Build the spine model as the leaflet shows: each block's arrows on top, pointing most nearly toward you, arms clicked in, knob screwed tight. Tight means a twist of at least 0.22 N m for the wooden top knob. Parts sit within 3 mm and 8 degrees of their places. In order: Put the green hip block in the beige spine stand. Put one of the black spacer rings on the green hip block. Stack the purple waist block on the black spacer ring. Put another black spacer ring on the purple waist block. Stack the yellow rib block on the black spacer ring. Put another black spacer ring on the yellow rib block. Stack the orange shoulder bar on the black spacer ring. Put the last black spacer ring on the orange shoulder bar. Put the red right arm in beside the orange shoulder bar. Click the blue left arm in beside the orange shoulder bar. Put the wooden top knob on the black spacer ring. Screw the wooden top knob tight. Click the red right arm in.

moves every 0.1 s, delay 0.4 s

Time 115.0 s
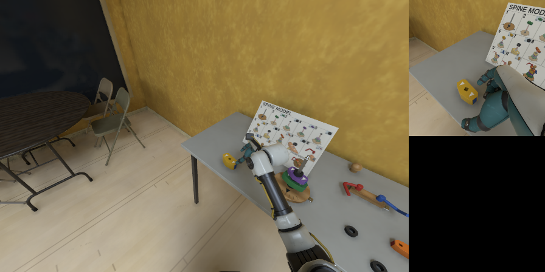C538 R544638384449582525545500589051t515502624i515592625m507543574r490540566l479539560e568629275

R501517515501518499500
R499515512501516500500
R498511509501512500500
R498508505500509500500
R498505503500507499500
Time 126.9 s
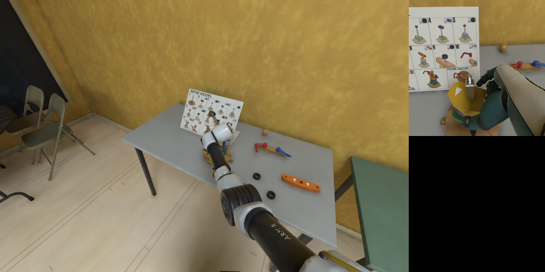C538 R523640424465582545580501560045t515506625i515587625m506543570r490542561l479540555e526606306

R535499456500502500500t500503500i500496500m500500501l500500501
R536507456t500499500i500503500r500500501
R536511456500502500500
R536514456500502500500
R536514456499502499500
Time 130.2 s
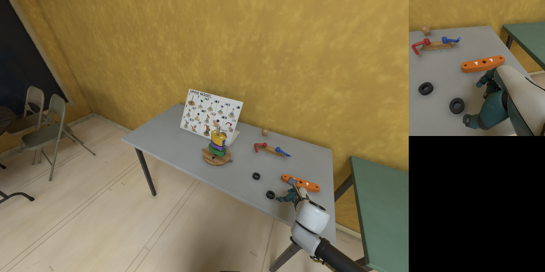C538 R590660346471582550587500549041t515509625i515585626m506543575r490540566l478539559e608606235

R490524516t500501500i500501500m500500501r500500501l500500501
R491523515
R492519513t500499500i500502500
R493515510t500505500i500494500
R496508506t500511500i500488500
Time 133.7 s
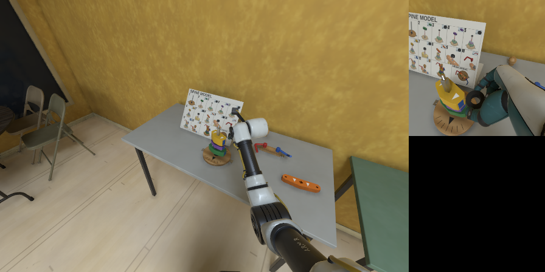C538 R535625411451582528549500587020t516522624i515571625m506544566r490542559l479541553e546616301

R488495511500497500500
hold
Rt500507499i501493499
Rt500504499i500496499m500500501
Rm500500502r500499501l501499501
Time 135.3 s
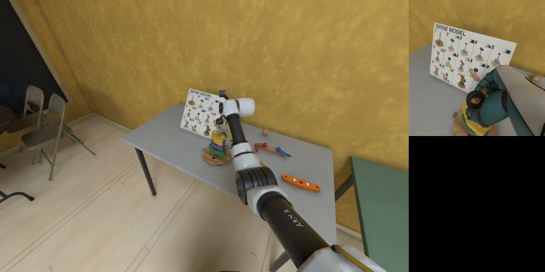C538 R521615426447582520536500593021t516522624i515571625m506545566r490542559l479541553e536597315

R498517499
R499515499
R499513498501501500500
R500514498
R499518498
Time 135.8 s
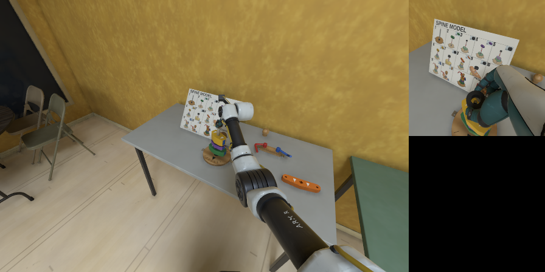C538 R521620426448583520535499594021t516522624i515571625m506545566r490542559l479541553e536598314

R499520499
R499520499
R500516498
R500510498
R499505498
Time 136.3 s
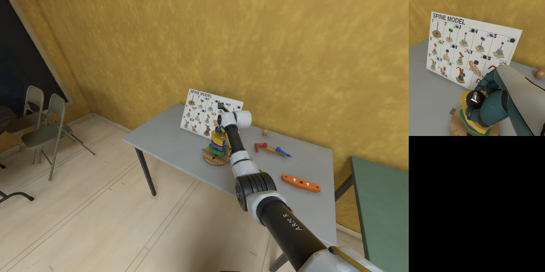C538 R521629426448583521536499593021t516522624i515571625m506545566r490542559l479541553e536600313

R499501499t499503500i501496500m500500501r500500501
R499500499500499500500t499501500i500499500r500500501
Rt500499500i500501500m500500499r500500499
Rt500497500i500503500m500500499r500500499
R499499498t500494500i500505500
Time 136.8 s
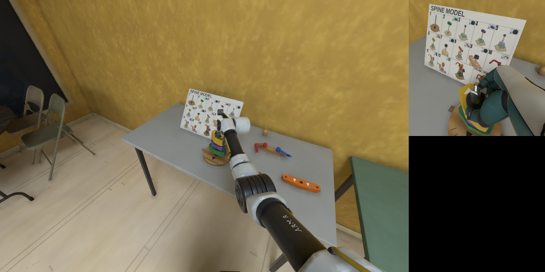C538 R521636426448582522536498593021t516522624i515571625m506545566r490542559l479541553e536601312

Rt499491500i500509500m500499504r500499503l500500502
Rt498490500i500509500m500500506r500498503l500500503
Rt499496500i500508500m500500506r500498504l500500503
Rt499500500i500505500m500500504r500499503
Ri500499500m500499503l500500502
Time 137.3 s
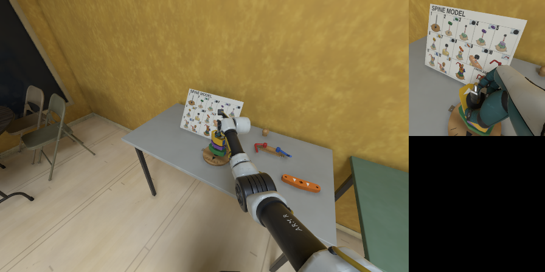C538 R521636427448582521535499594027t517518624i515575625m506545566r490542559l479541553e536601312

R503492497t500499500i500499500r500500502
R510482494m500500501r500500502
R521477489t500493500i500505500l500499501
R533478484500500499500r500501501
R542486478499500499500
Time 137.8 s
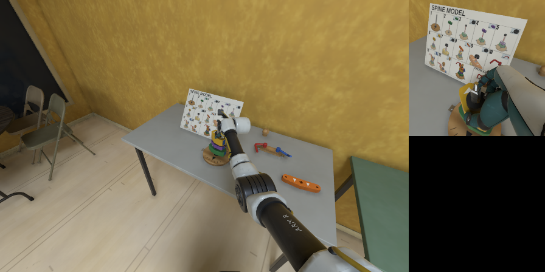C538 R521636426447582521535499594035t515513624i515583625m506543574r490540564l478540557e536601312

R546494476499500499500t500499500l501500501
R547502474499501499500
R547506474
R547508474499501499500
R547509475l500499500
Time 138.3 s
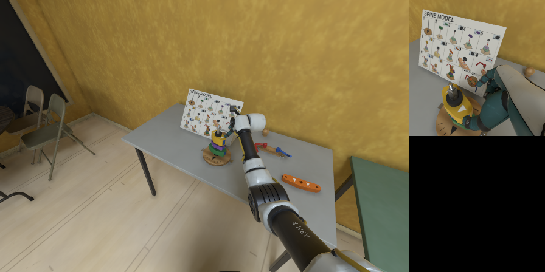C538 R536628419449583521536499593044t515506624i515587625m506544574r490540566l478539559e546607308

R546509475499501499500
R546510474
R547510474500501499500
R548510474500501499500
R547509474
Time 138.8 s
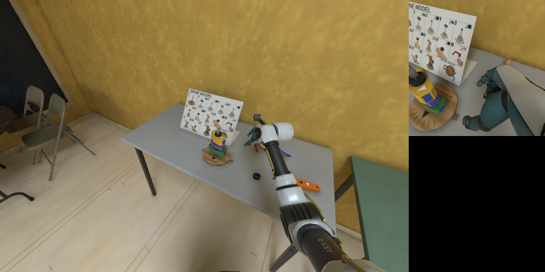C538 R560633407450584521537499593044t515506624i515587625m506544574r490540566l479539560e567614297

R546509475499501499500
R547509474
R546509474499501499500
R547510474
R547510475499501499500
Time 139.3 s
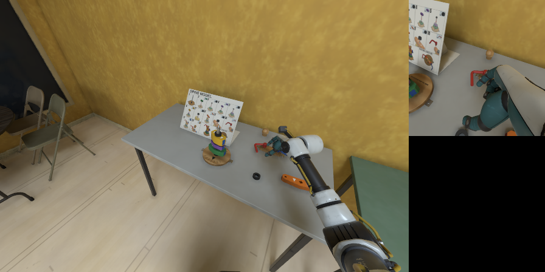C538 R584639395452585521539499592044t515506624i515587625m506544574r490540566l479539560e590612283

R547510475
R546509475500501499500
R547510474500502498500
R546511474
R542512476499501499500
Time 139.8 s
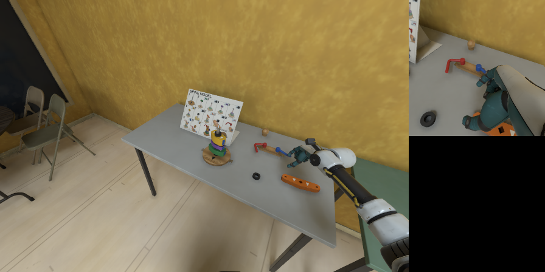C538 R608645382454586521540500591044t515506624i515587625m506544574r490540566l479539560e609598270

R536511480
R524512485499501499500
R512513491
R502511496
hold
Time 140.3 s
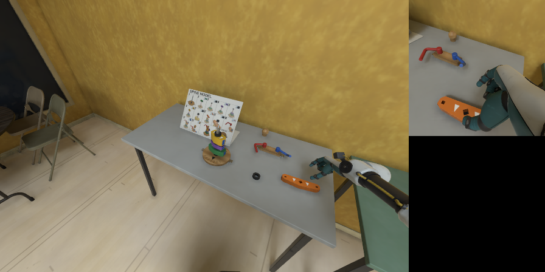C538 R631651370456587521542499591044t515506624i515587625m506544574r490540566l479539560e617584265

hold
hold
hold
hold
hold
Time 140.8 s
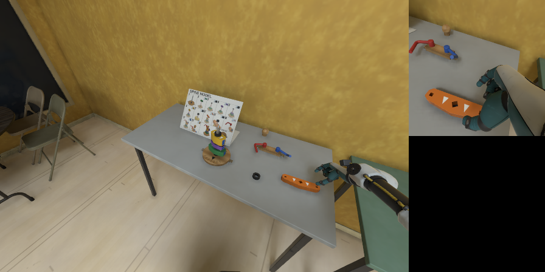C538 R637657367456587521543500590044t515506624i515587625m506544574r490540566l479539560e616587265

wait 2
R492510502t500503500i500497500
R486523504t500509500i500492500m500500498r500500498l500501499
R480533507t500504500i500497500m499500500r499500500l500501500
R481532508500499500500t500500501m500500501r500500501
R482529507t500497500m500500501r500500501l500500501
R485523505t500505500i500494500
R490513502500501499500t500511500i500488500
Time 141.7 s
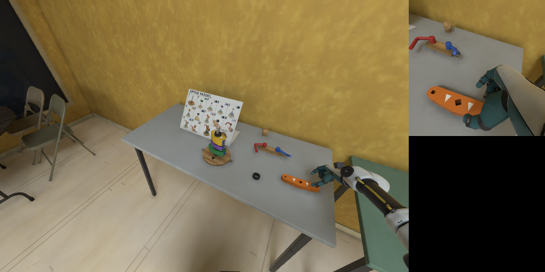C538 R633663369456587521543500590036t515512624i515582625m506544573r490540565l479539559e613593266

Rt500512500i500488500
Rt500502500i500498500
Rt500505499i501495499m500500498r500500498l501500499
Rt501511498i502488498m500500497r500500497l501500497
Rt501514497i502486497m500500497r500500497
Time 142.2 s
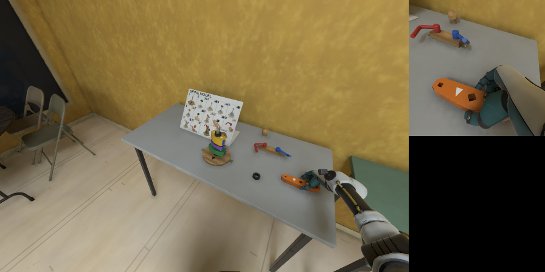C538 R627675372456587521543500591027t515517625i515575625m506544574r490540566l478539560e603605272

Rt501516497i501483497m500500497r500500497l501500497
R499490499m500500497r500500497
R499478499m500500497r500500497l500500498
R496464501500502500500m500500497r500500497l500500498
R489454503500504500500
R482449506500506500500m500500497r500501497l500501498
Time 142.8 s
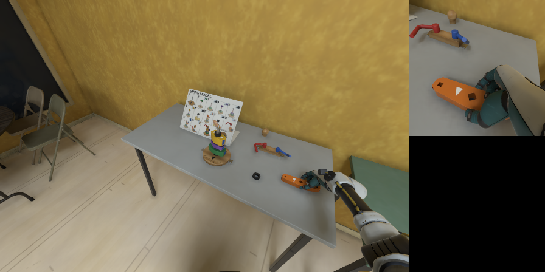C538 R627675372456588521543500590024t515519624i515573625m506544571r490540563l479540557e603605272

R476448509500507500500
R472450511500507501500m500500497l500501498
R471451512500507501500
R471452513500508501500t501516497m500501498r499501499l500501499
R470451514500508501500
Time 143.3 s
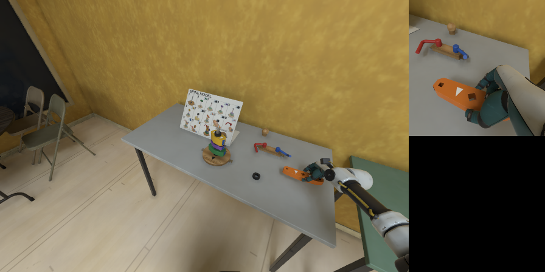C538 R624658373458588523547500588024t515519624i514573626m506544566r490540559l479540553e612596264

R468453514500508501500
R466455515500507500500i503484496r500502499
R464460517500507500500
R460464519500507500500
R456470521500507500500
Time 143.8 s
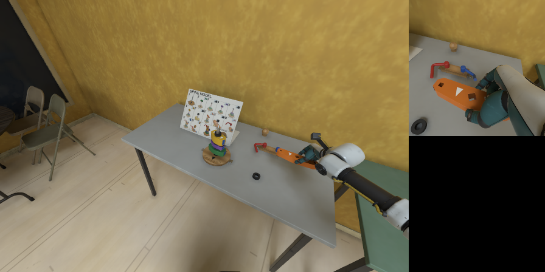C538 R610634380461588528558500581025t515519624i514573626m506545563r490542556l478542551e617585265

R452475522500507500500
R450481523500508500500
R449487524500508500500
R449493524500507499500
R448497524500507499500
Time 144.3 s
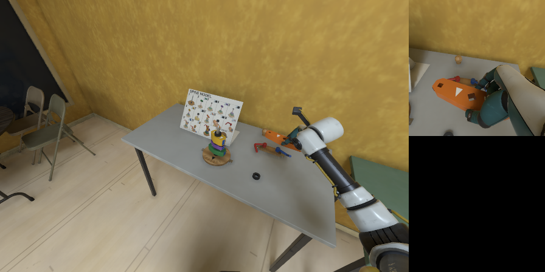C538 R592615389464587533568500573025t515519624i515573625m506545562r490543556l478542551e600604279

R449498523500507499500
R449499523500508500500
R448498523500508500500
R448498523500507500500
R449498524501507500500
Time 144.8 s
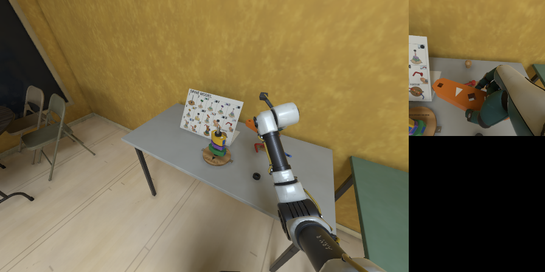C538 R568610402469588537577500563025t515519624i516573625m506545562r490543556l478542551e562613300

R450499523501508500500
R452499522501507499500
R457499519501506499500
R466502515500505500500
R475504510500504501500t502517497
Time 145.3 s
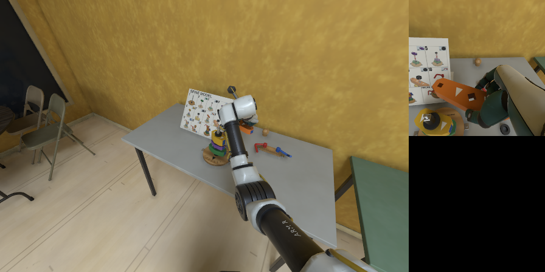C538 R543610415474588540585501553025t515519624i516573625m506545562r490543556l478542551e534604309

R485504505501503500500
R493501501501501500500
R498499499
hold
hold
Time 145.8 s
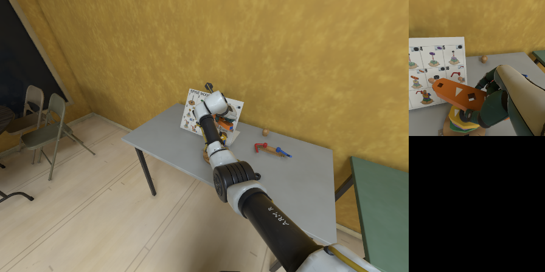C538 R524612424479588543590500544025t515519624i516573625m506545562r490543556l478542551e520590315

hold
hold
hold
R500498498
hold
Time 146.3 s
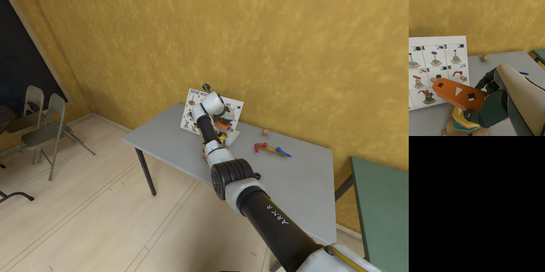C538 R522613425479588544590500543025t515519624i516573625m506545562r490543556l478542551e519589315

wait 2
R500503497501500500500
R500509495502500500500
R500515495
R500515497501500500500t503517497i501485497
R500513498
R500509498
R499507498
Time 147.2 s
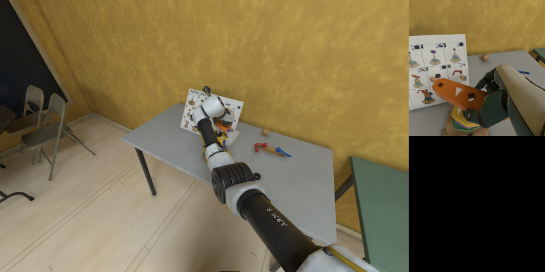C538 R522616424479587545590500543025t515519624i516573625m506545562r490543556l478542551e520592314

R499506498
hold
Rt500516497
hold
hold
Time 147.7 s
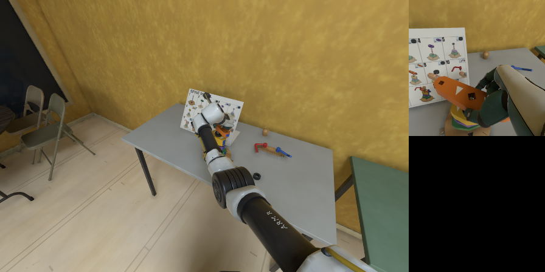C538 R522622424479587545590499543025t517519624i514573625m506545562r490543556l478542551e520595312

hold
R500508498
R500517498
R500518498
R500511499t499516497i502484496
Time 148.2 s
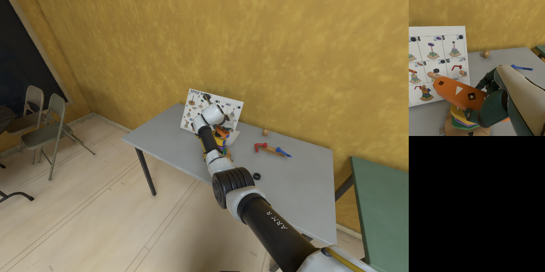C538 R522623424479587545590499543025t517519624i515573625m506545562r490543556l478542551e520595312

R500504499
R500501498t500512498i502488498
Rt501504500i501496500
R500498498500499500500t501499500i500502500
Rt500497500i499503500
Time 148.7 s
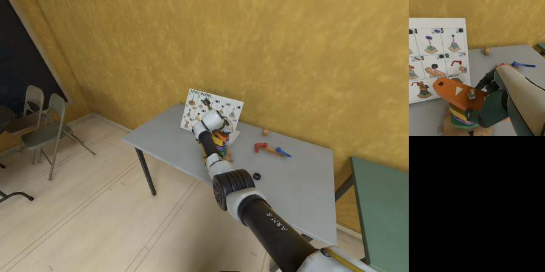C539 R522630424479587545590499543025t516519625i515573625m506545562r490543556l478542551e521596311

Rt500496500i499505500
Rt500493500i500508500m500499505r500498504l501498502
Rt499495500m500499506r500499503l501498503
Rt499498500m500501507r500498506l500498506
Rm500500506r500499504
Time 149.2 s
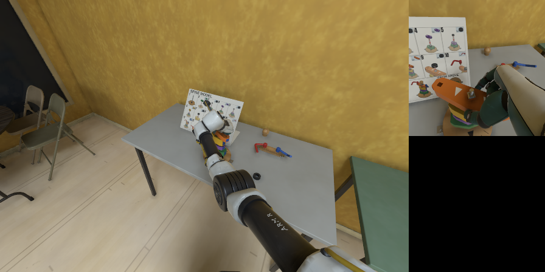C538 R523630424479587545590500544029t516516625i515575626m506545562r490543556l478542551e521597311

Rm500500505r500500504
R498497499r500500502l501500502
Rm500500502r500500502
Rr500500502l501500502
Rr500500502l500500501
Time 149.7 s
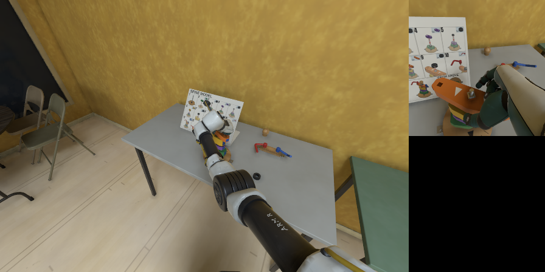C538 R523630424479587545590499544037t515511625i515582625m506544572r490541562l478539557e521597311

Rr500499501
Rr500499501
R501492495t500498500i500502500
R503482489
R511475482500498500500t500498500i500502500
R521475477501495500500
R532479473501492500500i500501500
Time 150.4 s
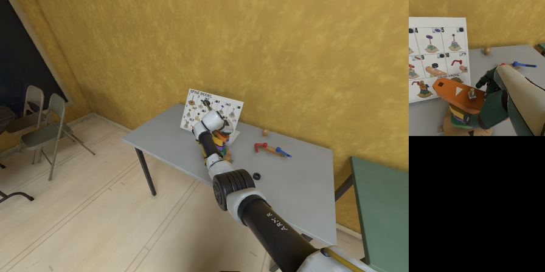C538 R522630424479587545590500544037t515511625i515582625m506544574r490540566l479539560e521596312

R539485470501490501500
R544490470501488501500
R546495470501488501500
R547498470501487501500
R546501471501487501500
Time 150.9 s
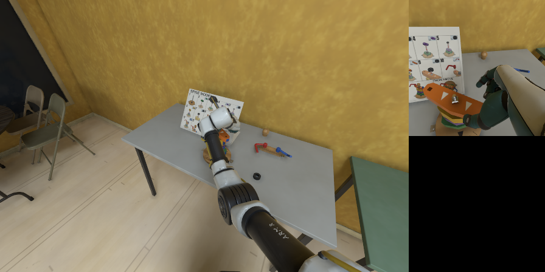C538 R530621416476586545587499549040t515509625i515585626m506544574r490540566l479539560e526607306

R546505472501488501500
R545511472501488501500
R542518473501488501500
R539525475500487501500
R535532477500487501500
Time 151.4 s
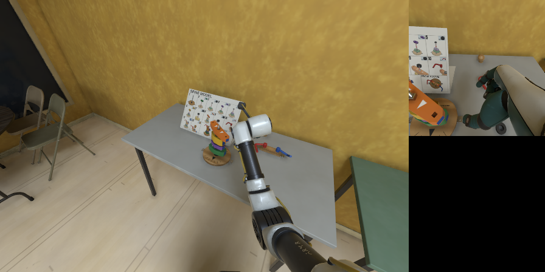C538 R553619401465585540575499566041t515509625i515585625m506544574r490540566l479539560e552620295

R531537480501488502500
R527541483501488502500
R524544486501488502500
R521544488501489501500
R516540490501490501500
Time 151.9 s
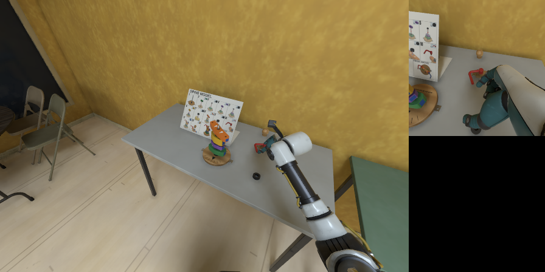C538 R573630388456584532559500581041t515509625i515585625m506544574r490540566l479539560e588617276

R510533493501492501500
R502525497500494500500
R497516499500496500500
R496507500
hold
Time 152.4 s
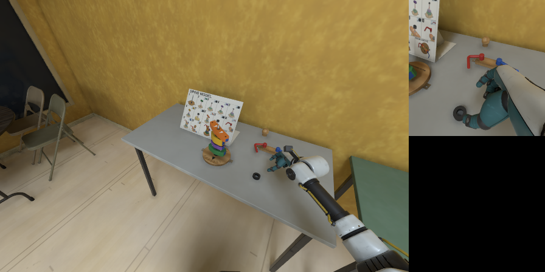C538 R584652381448582524541500591041t515509625i515585625m506544574r490540566l479539560e600612266

hold
hold
hold
hold
R500498500
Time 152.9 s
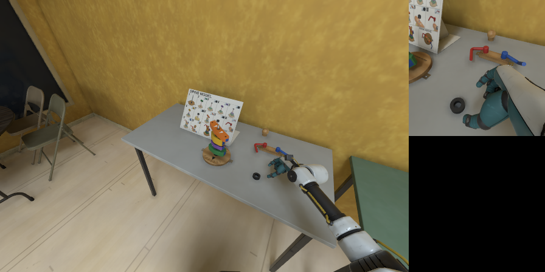C538 R585660381446582521535500594041t515509625i515585625m506544574r490540566l479539560e598614267

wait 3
R491510503t500499500i500499500
R483522506500499500500t500504500i500495500m500500499r500500499l500500499
R477531508t500503500i500497500m500499500r499500500l501500500
R477531509500499499500t500499500i500500499m500500501r499500500
R479527507t500503500i500495500m500500499r500500499
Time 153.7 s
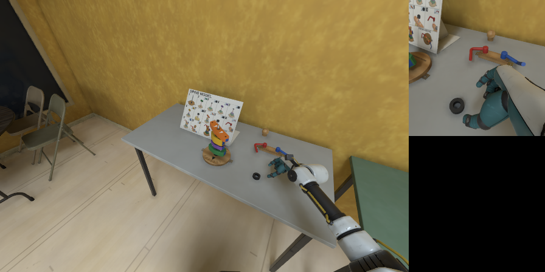C538 R585660381446582521535500594041t515509625i515585625m506544574r490540566l479539560e598614267

R483521505i500495500m500501500r501500500
R491512502t500510499i500488500
R496504500500501500500t500510499i500489500m500500501
Rt499511500i500495500
Rt499501500
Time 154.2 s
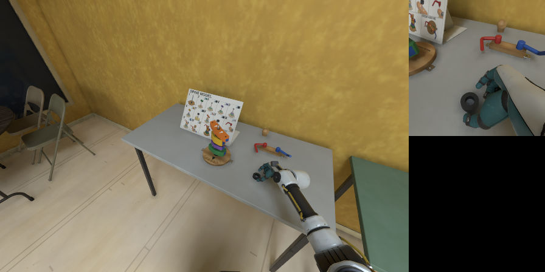C538 R575675385446582520534500594035t515512625i515580625m506544574r490540566l479539559e584622272

Rt499501500i500495499m500500499l500500499
Rt499505499i501490498m500500497r500500497l500500498
Rt499508498i501488497l500500497
R499494499t499509498i501490498m500500497r500500497
R499485499t499511498i501489498m500500497r500500497l501501497
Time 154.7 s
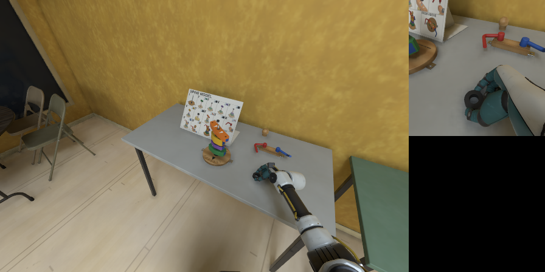C538 R574677386446582520535500594022t516521625i515571625m506544574r491540566l479539560e580624274

R500475499t500510499i501491499m500500497
R499472498t501506499i501495499m500500497r499500497l500501498
R499473499t501505499i501496499m500500497l500501498
R499477499r500501498
R500484500i500495499r500502499
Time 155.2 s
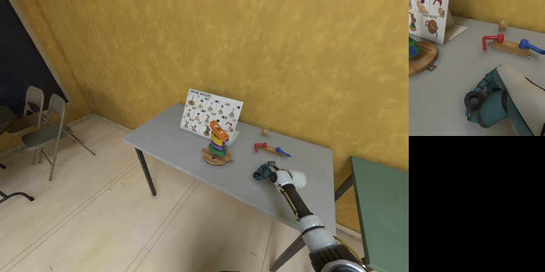C538 R573674385446582520535500594021t515520624i515568625m506544570r491540561l479540555e581623273

R499492499
hold
hold
hold
B501497503
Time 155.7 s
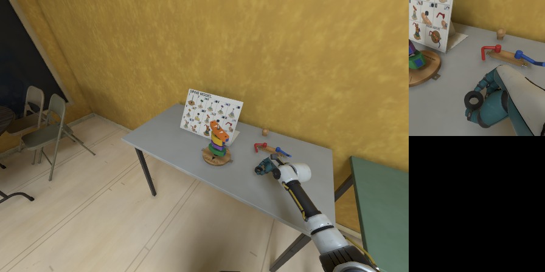C538 R574664385446582520535500594021t516520624i515569625m506544566r490541559l479541553e586621272

B504487513
B508474527
B512463540
B515455548
B516450553
B516452551
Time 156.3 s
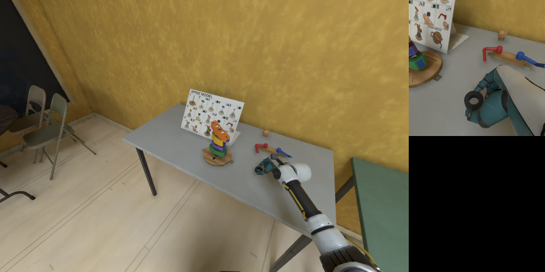C538 R574663386446582520535500594021t516520624i515569625m506544566r490542559l479541553e588621273

B514457546
B511468535
B507480522
hold
hold
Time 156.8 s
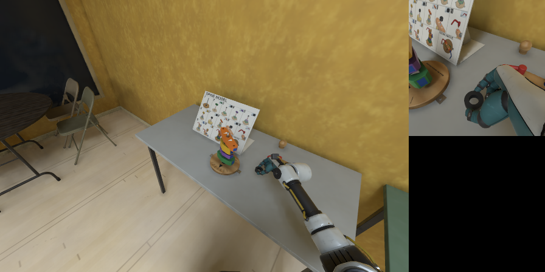C538 R573664385446582520535500594021t516520624i515569625m506544566r490542559l479541553e585621271

hold
hold
hold
hold
hold
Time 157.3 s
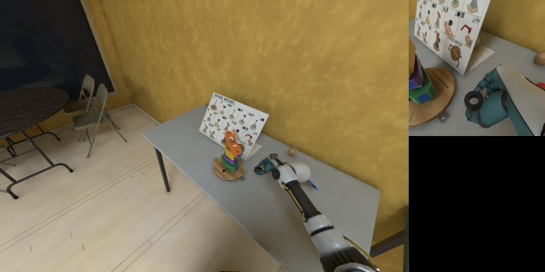C539 R572664385446582520535500594021t516520624i515569625m506544566r490542559l479541553e585621270

hold
hold
hold
hold
R497486501
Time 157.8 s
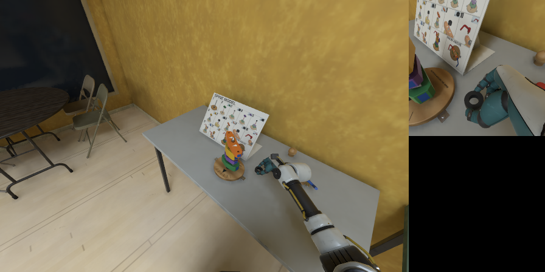C538 R573664385446582520535500594021t516520624i515569625m506544566r490542559l479541553e586621271

R494471502500499500500
R491456503
R489450503500498500500
R488445504m500500501r500500501l500500501
R487443504500498500500t500506499i501494499
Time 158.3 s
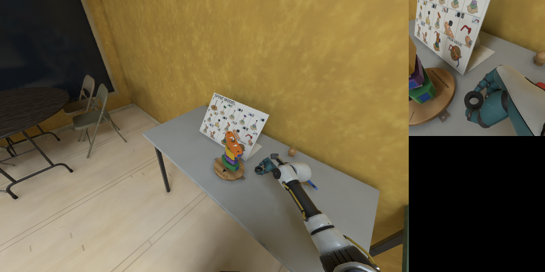C538 R573663385446582520535500594021t516520624i515569625m506544566r490542559l479541553e586621271

R486444505500498500500t500507499i501492498m500500499r500500499l500500499
R483445506500498500500t500508499i501491498m500501498r500501498
R478447509500498500500t501510499i501490498m500501498l500501498
R471453511500498500500t501509499i501492499m500501498r499501498
R462463515500498500500t501505499i501496499m500500499r499500499
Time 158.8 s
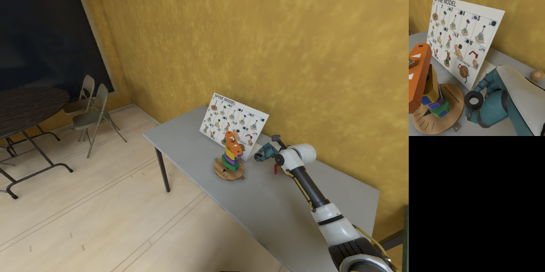C538 R568638388446582519533500595021t516520624i515569625m506544567r490542559l479541554e591615275

R456476517500498500500t500504499m500500501r500500501l501499501
R455488517i501495499m500499502
R460497515500499500500l501499502
R470503511500499500500
R480506507
